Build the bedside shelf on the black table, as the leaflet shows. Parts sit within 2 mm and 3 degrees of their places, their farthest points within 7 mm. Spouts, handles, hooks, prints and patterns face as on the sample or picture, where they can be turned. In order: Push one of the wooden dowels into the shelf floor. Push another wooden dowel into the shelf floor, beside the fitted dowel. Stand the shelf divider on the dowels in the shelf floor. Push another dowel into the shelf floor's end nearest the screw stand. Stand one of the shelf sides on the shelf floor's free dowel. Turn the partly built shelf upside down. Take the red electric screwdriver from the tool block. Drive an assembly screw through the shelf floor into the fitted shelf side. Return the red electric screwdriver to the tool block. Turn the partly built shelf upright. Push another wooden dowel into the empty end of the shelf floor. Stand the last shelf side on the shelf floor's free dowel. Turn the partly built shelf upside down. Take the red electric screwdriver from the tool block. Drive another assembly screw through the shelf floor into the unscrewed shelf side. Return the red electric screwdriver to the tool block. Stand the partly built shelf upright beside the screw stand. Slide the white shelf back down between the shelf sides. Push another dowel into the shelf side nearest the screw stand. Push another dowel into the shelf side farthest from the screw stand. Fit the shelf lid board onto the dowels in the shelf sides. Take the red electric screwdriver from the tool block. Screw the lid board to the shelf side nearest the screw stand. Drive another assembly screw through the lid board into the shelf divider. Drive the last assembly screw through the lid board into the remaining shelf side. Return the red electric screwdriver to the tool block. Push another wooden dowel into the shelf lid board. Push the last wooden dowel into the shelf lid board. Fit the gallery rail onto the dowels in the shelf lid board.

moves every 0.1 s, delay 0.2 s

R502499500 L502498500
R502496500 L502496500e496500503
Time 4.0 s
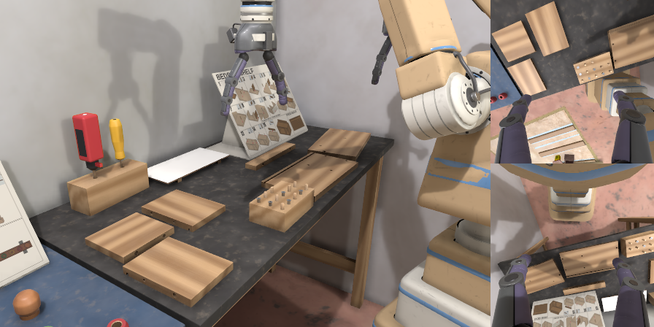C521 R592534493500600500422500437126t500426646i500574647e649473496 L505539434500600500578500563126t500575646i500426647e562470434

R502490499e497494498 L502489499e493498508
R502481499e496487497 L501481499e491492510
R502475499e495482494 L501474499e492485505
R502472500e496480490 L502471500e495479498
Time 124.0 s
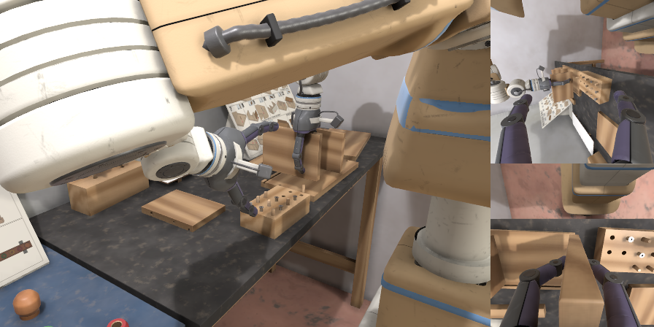C521 R537587471501600499441499420009t500488645i500514646e573491500 L506560399551542575476591466126t500575646i500427647e481507294

hold
hold
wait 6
R501498500
hold
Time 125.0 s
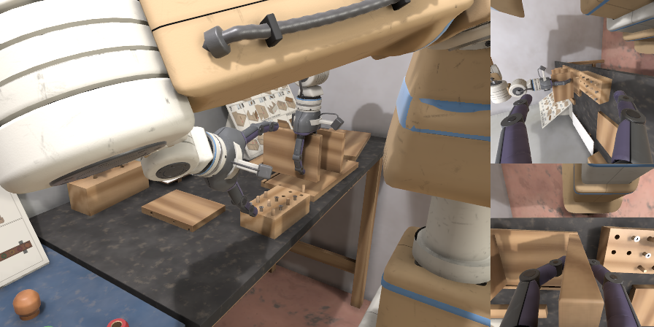C521 R537588471500600500441500420009t500488645i500514646e573491500 L506559399551542575476591466126t500575646i500427647e481507294

hold
R501499500
R500501500
R500503500
R500504500
R500505500501499501500
R500506500
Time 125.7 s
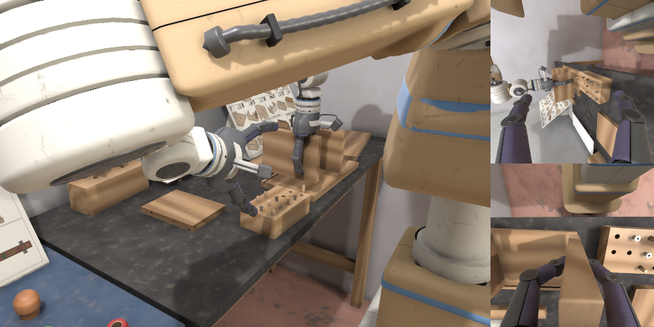C521 R536589471500600500441500420009t500488645i500514646e573492499 L506560399551542575476591466126t500575646i500427647e481507294

R501506500
R501505500
R501503500
R501502500e498499498
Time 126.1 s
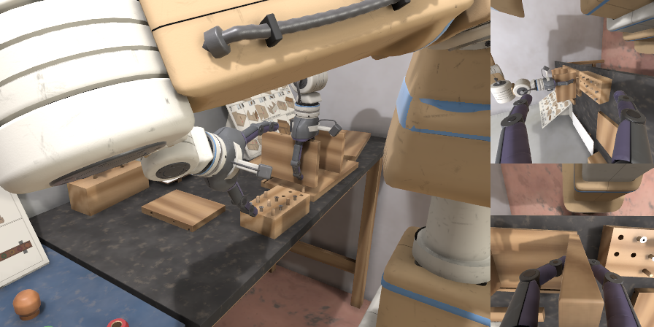C521 R536592471500600500441500419009t500488645i500514646e572494499 L506560399551542575476591466126t500575646i500427647e481507294

R501501500
R501500500
R501500500
hold
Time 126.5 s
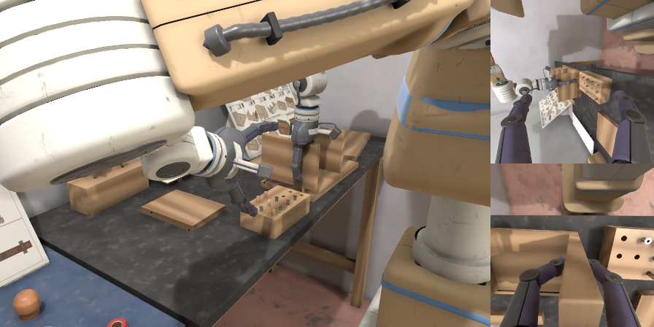C521 R536593471500600500441500419009t500488645i500513646e571494498 L506559399551542575476591466126t500575646i500427647e481507294

hold
R501500500
R501501500
R501503500
R501505500
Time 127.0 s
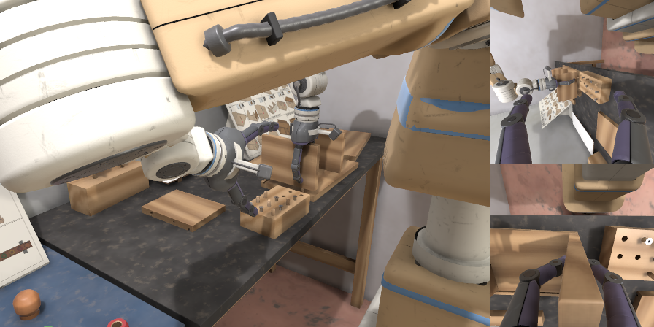C521 R536594471500600500441500419009t500488645i500513646e571494498 L506559399551542575476591466126t500575646i500427647e481507294

R501506500
R501508500500500500500t500528483i500458470
R501509500t500510496i500483493
R501509500t500499500i500501500
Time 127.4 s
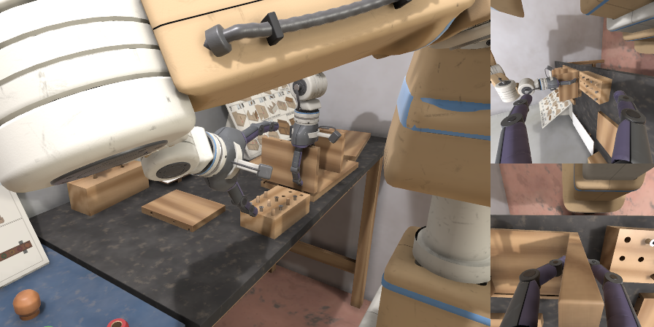C521 R536596471500600500441500419009t500488645i500513646e571496498 L507559399551542575476591466126t500575646i500427647e481507294

R501509500t500497500i500503500
R501509500t500496500i500505500
R502510500t500489500i500511500
Rt500488500
